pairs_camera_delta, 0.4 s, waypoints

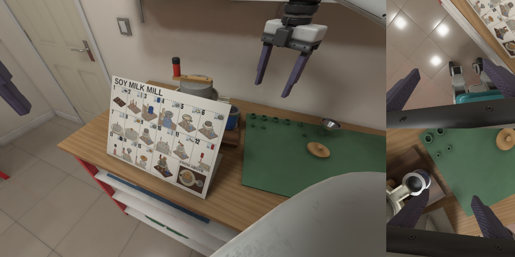R 246 -132 479, 2 72 69, 56 56 -60, 86. L -300 -10 186, 0 73 68, 87 -34 37, 128. Base. Head -30 43. Camera 492, 0 -73 -68

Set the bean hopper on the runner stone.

R: position x=+82 y=+84 z=+77 rotation rx=+2.9 ry=+2.3 rz=-3.2 | base forward=+0 left=+0 turn_left=+0.0
